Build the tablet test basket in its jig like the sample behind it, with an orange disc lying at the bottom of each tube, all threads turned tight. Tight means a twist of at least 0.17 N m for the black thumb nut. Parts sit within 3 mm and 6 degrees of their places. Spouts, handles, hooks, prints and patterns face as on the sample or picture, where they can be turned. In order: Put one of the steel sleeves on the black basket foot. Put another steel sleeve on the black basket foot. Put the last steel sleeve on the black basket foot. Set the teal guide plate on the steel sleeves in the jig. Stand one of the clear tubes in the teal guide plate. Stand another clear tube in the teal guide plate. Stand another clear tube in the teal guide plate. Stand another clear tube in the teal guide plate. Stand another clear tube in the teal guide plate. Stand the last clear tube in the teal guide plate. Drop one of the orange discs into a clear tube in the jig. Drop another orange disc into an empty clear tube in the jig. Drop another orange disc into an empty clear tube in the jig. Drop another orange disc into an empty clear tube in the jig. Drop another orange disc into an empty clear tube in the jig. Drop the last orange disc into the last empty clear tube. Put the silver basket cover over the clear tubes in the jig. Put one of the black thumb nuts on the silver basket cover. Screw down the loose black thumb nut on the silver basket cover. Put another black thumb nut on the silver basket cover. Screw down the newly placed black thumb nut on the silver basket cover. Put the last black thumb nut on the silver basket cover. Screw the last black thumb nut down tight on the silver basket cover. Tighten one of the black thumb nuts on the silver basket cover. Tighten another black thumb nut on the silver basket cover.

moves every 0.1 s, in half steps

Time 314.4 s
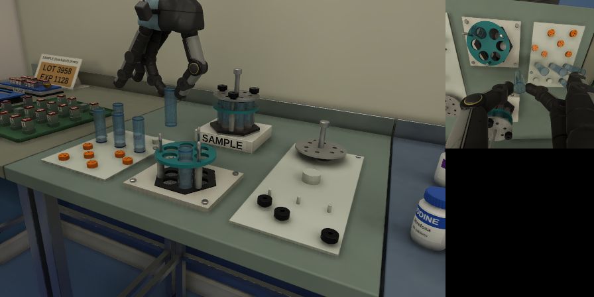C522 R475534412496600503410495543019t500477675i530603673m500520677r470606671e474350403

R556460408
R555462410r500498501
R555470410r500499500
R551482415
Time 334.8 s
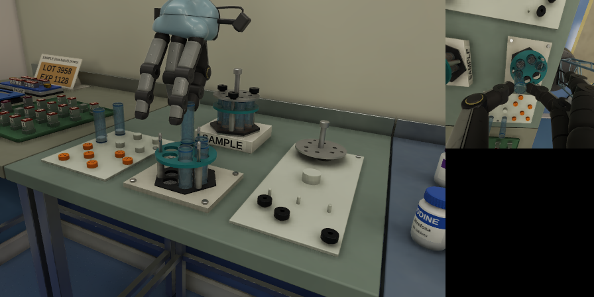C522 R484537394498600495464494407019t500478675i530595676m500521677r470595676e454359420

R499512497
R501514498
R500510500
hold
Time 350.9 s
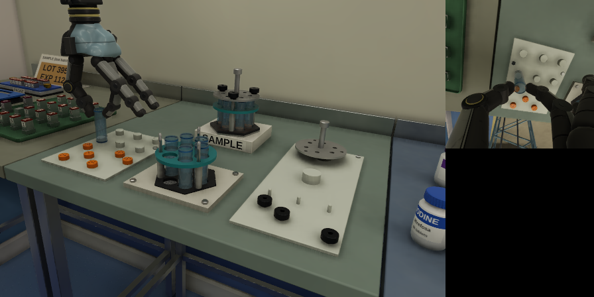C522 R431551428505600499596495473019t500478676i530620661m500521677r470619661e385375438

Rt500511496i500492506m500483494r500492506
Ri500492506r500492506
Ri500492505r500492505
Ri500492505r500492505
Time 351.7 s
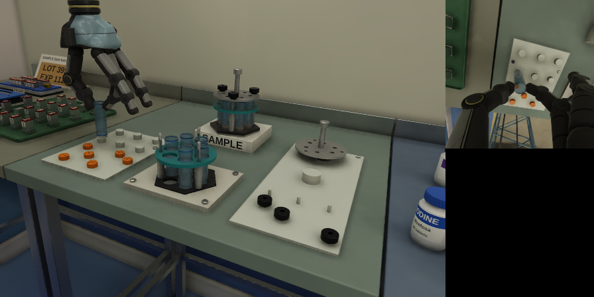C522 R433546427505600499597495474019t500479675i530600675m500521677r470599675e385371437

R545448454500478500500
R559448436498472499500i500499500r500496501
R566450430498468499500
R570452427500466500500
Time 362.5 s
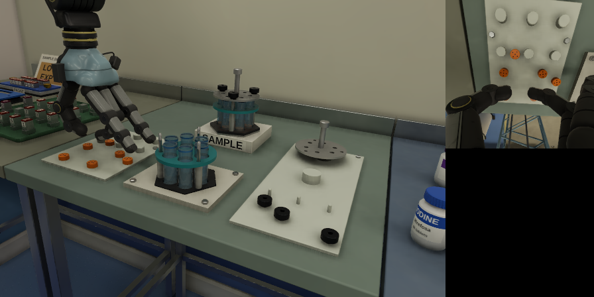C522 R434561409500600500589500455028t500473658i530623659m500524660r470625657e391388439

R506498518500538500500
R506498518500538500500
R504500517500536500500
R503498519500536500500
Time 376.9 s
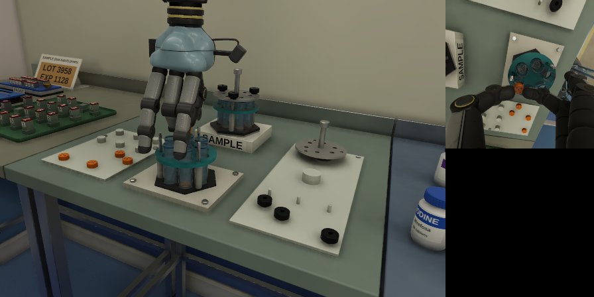C522 R484549394500600500473500404012t500479658i530595676m500515660r470595676e471366411

hold
R502504496
R501508498
R499510497
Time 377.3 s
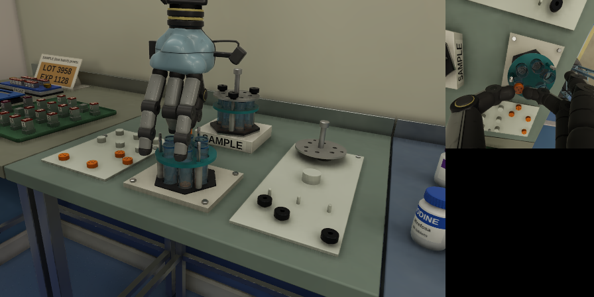C522 R484550393500600500473500404012t500479658i530595676m500515660r470595676e471367411

R499510497
R500508500
hold
hold
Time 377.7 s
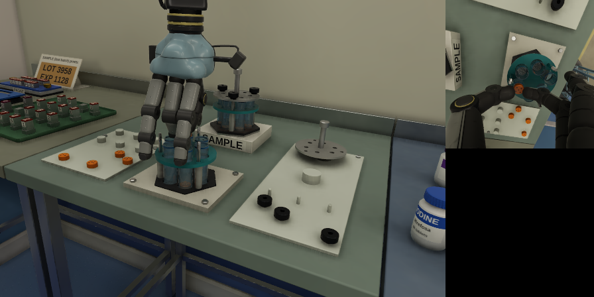C522 R484552393500600500473500404012t500479658i530595676m500515660r470595676e471369412

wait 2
Rt500503499m500496498
Rt500499500m500499500
Rm500501500
hold
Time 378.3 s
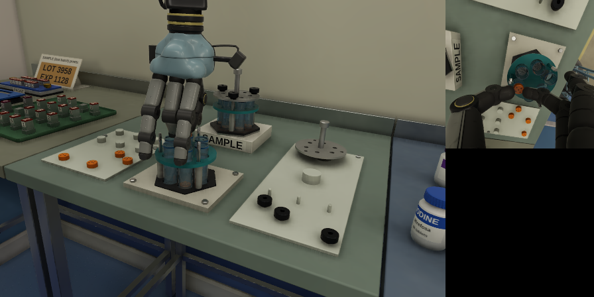C522 R484552393500600500473500404012t500479658i530595676m500515661r470595676e471369412

Rt500498500i500504498m500503500r500504498
Rt500495500i500516491m500507500r500515492
Rt500493500i500517491m500509500r500517491
Rt500495500i500516490r500516490
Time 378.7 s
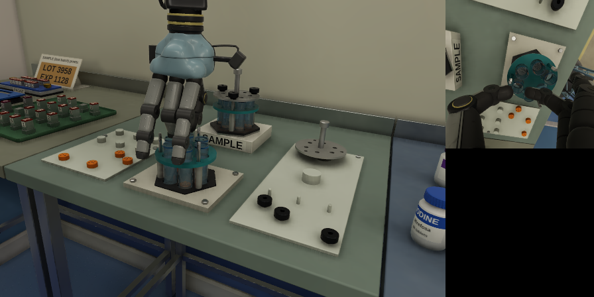C522 R484552393500600500473500404022t500475658i530608670m500521660r470608670e471369412

Ri500513490r500515489
Rt500500499i500506495r500512491
Ri500507494r500508493
Rt500501500i500506495
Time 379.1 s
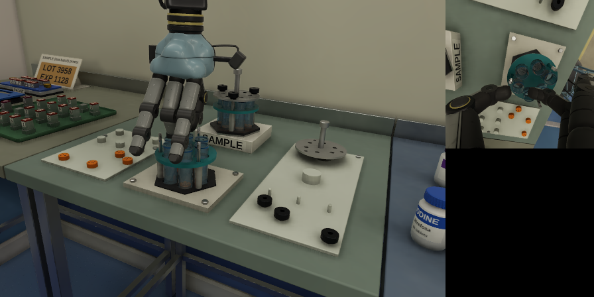C522 R484552393500600500473500404029t500473658i530615665m500525661r470623659e471369412

R500490500r500502498
R500472500
R482468501502506501500
R448482504500514500500i500505496r500505496
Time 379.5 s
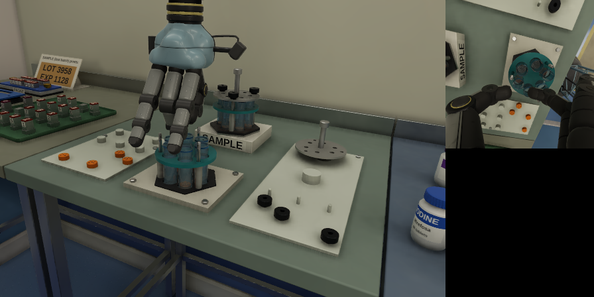C522 R483547393500600500471500404028t500473658i530616664m500525661r470622660e470364411

R422500511500522500500
R404516516500526500500i500505496r500502498
R399524514500528500500i500505495
R399524514500528500500i500504496e419534548
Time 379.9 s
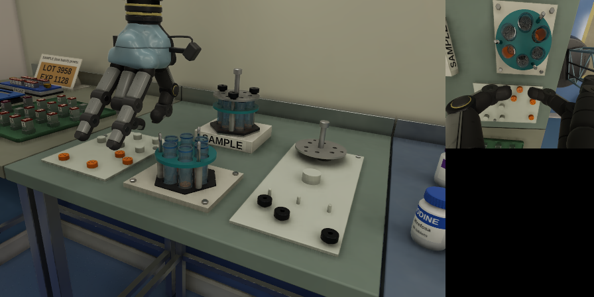C522 R464550396500600500454500411028t500473658i530621660m500525661r470625657e453368423

R399524514500528500500i500504496e424528542
R398524516500528500500e408530544
R397526513498528499500e385534547
R396524515500528500500e367538544
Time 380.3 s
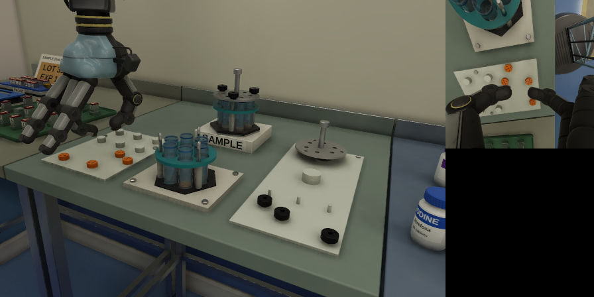C522 R442555399500600500436500423028t500473658i530621660m500525661r470625657e433375432

R401526513500526500500e359542536
R412530513500524500500i500505496e365544526
R435536510500518500500e389546516
R465540505500510500500i500503497e421550508
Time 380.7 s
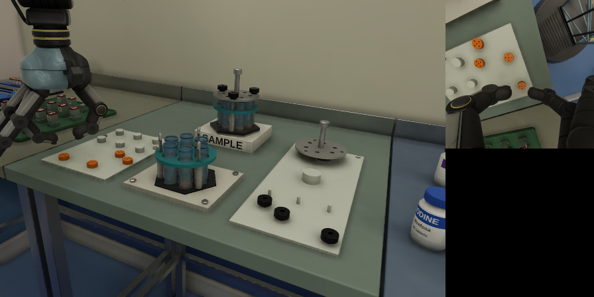C522 R423562402500600500424500436028t500473658i530624658m500525661r470625657e405384439

R487532499e460540503
R498516499e487518501
Re497500503
hold
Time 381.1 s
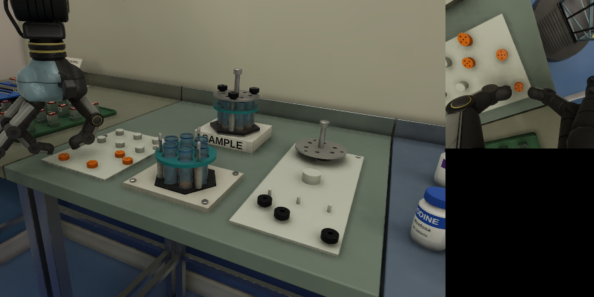C522 R421566402500600500423500437028t500473658i530625657m500525661r470625657e399389439

hold
R499506502e496508500
R498514504e485516500
R497516503e480522502
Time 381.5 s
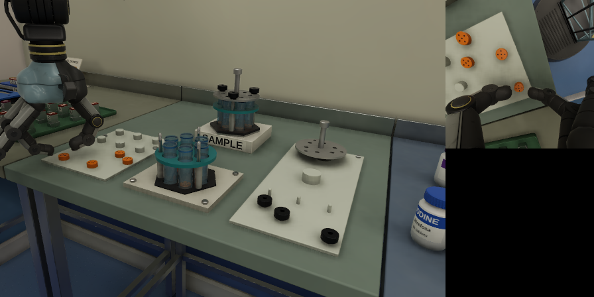C522 R421567402500600500423500437028t500473658i530625657m500525661r470625657e398391439

R498516504e478520500
R501510503e489512500
Re494506500
hold
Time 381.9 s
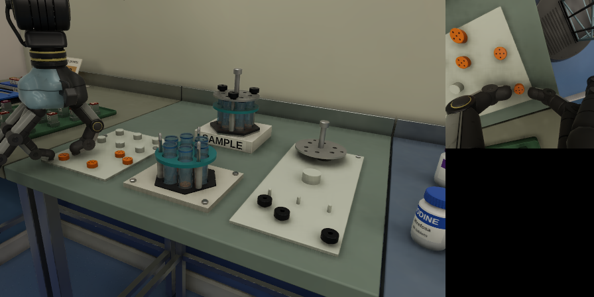C522 R421569403500600500423500437028t500473658i530625657m500525661r470625657e395393439

hold
Rt500502500m500498499
Rt500505500m500494499
hold
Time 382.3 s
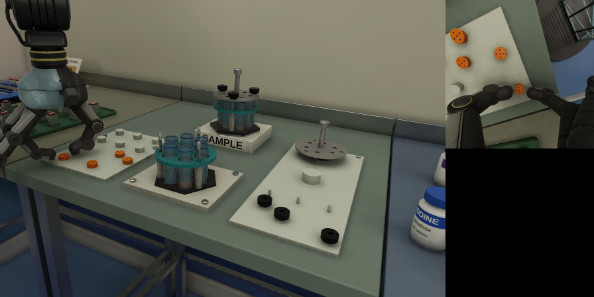C522 R421569403500600500423500437024t500475658i530625657m500523660r470625657e395393439

Rt500504500m500495500
Rt500503500m500495500
Rt500503500m500495500
Rt500503500m500495500
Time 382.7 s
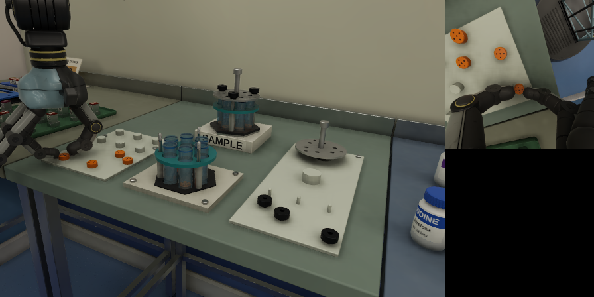C522 R421569403500600500423500437014t500479658i530625657m500516660r470625657e395393439

Rt500504500m500495500
Rt500500499m500499499
Rt500502498i500496503m500496497r500496503
Rt500504497i500493506m500493496r500493506
Ri500493506m500493496r500493506
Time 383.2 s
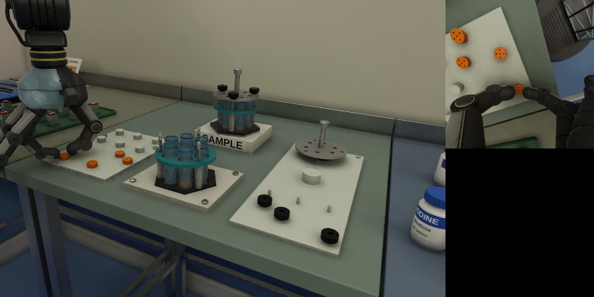C522 R421569403500600500423500437012t500479658i530620661m500515660r470620661e395393439

R500496500t500505497i500492506m500492496r500492506
R501482498i500492506r500492506
R508464497500502500500i500492506r500492506
R533456488500508500500i500492505r500492505
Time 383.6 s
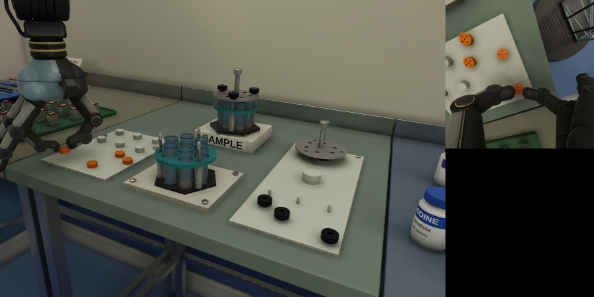C522 R421566402500600500422500437012t500480658i530612667m500515660r470612667e395390439

R562458476500514500500i500492505r500492505
R582462469499518502500i500492505r500492505
R591462464499520502500i500492505r500492505
R593462465500520500500i500492504r500494503
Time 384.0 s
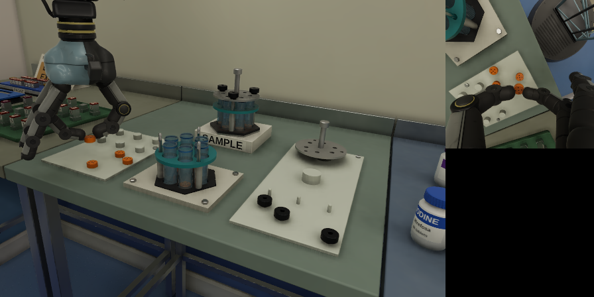C522 R440556395500600500414500449012t500480658i530601674m500515660r470601674e415382437

R593464463500520500500
R593464465500520500500
R593464463500522500500i500497501r500497501
R593464465500522500500
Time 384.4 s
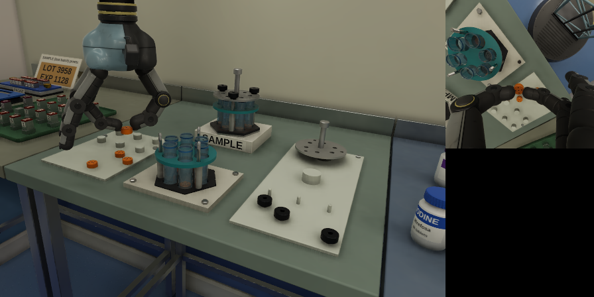C522 R460548388500600500407500463012t500480658i530596676m500515660r470597675e439373430

R591466464500520500500r500497501
R585478468500518500500
R572496474500516500500
R543518486
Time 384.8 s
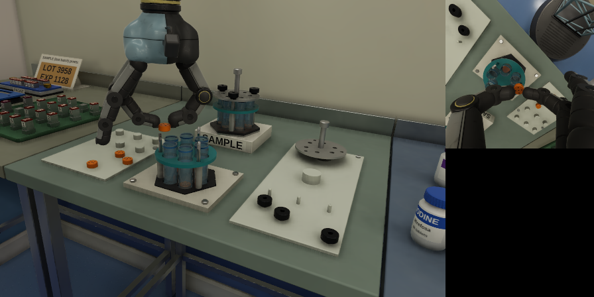C522 R477545381500600500403500475012t500480658i530595676m500515660r470595676e461366418

R516532494500504500500
R500526500
hold
hold
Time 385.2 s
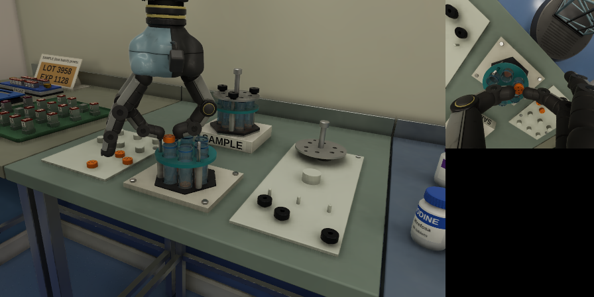C522 R478549381500600500403500476012t500480658i530595676m500515660r470595676e464371417

hold
hold
hold
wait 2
R497500501
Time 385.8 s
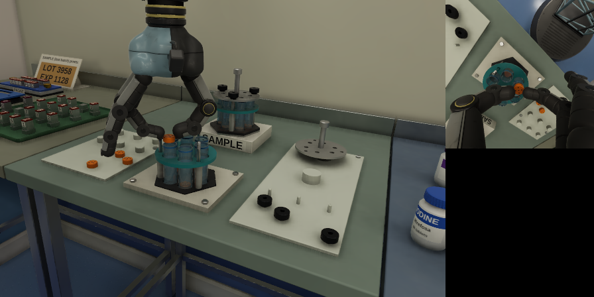C522 R478549381500600500403500476012t500480658i530595676m500515660r470595676e463371417

hold
hold
hold
R502502501
R503506503
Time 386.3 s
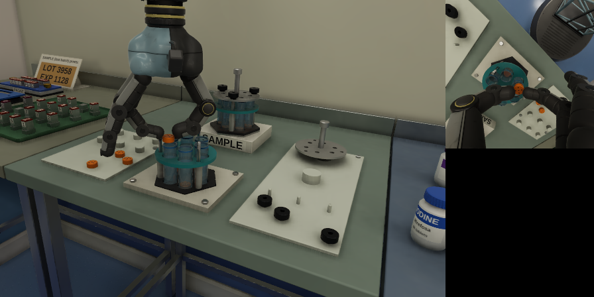C522 R477549381500600500403500476012t500480658i530595676m500515660r470595676e463371418

R503512503
R501514503
R500508500
hold
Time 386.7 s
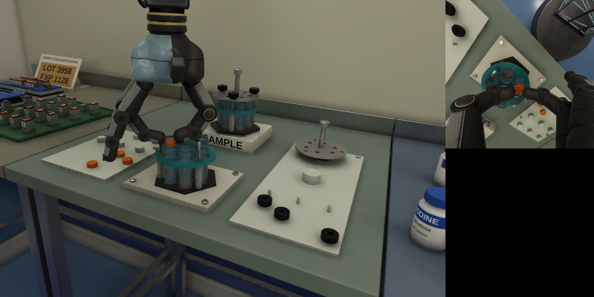C522 R478552382500600500403500476012t500480658i530595676m500515660r470595676e464373418

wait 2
Rt500504498m500494497
Rt500501499m500498499
Rt500499500m500501500
hold
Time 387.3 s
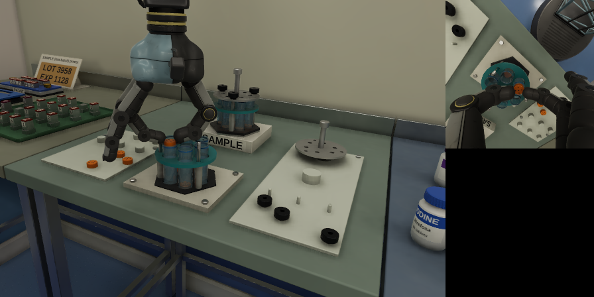C522 R478552382500600500403500476013t500479658i530595676m500515660r470595676e464373418

Rt500498500m500502500
Rt500496500i500512494m500505500r500512494
Rt500494500i500520489m500508500r500520489
Ri500520488m500507500r500520488
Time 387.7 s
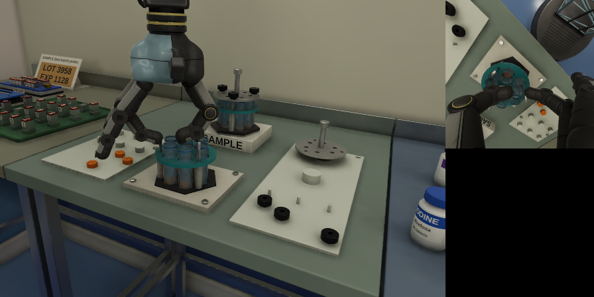C522 R478552382500600500403500476020t500476658i530605671m500520660r470605671e464373418

Ri500516489r500516489
Rt500499500i500511491r500511491
Ri500508494r500508494
Ri500505496
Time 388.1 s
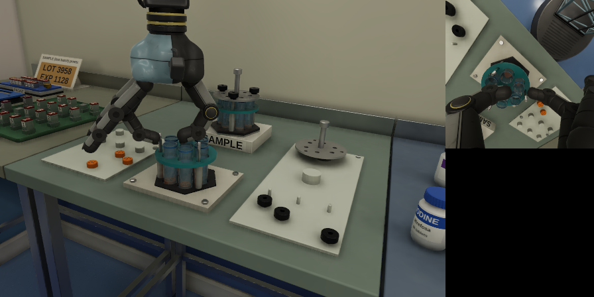C522 R478552382500600500403500476028t500473658i530623658m500524660r470623658e464373418

R500498500r500503498
R500482500
R496466500
R483456504500502500500
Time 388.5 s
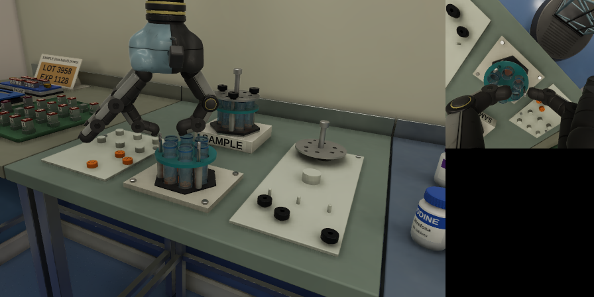C522 R477547382500600500403500476028t500473658i530625657m500524660r470623658e463370417

R467460512500504500500
R443490522500506500500r500502498
R421524528498510499500
R413542531498510499500
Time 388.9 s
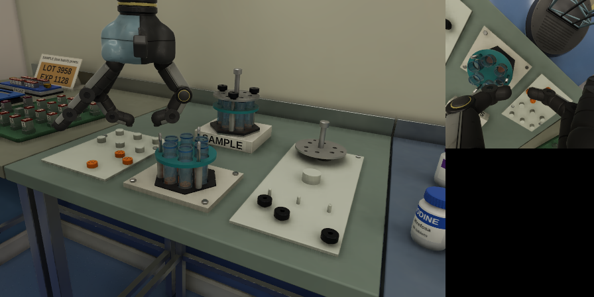C522 R464547387500600500402500482028t500473658i530625657m500524660r470623659e453368423

R411544530500510500500
R412544528500510500500
R415544527500512500500r500503497e415548538
R422546526500510500500e402552537
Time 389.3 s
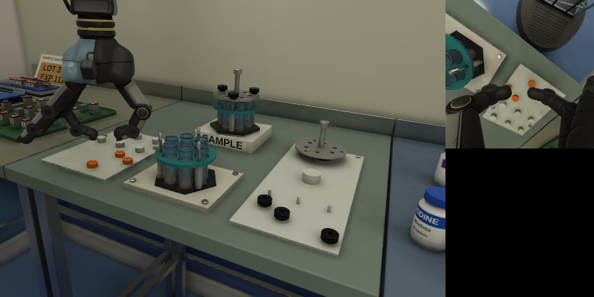C522 R447555392500600500401500489028t500473658i530625657m500524660r470623659e436378432

R436548523500508500500e397556533
R460546513e422556521
R482540506e461546510
R496524500
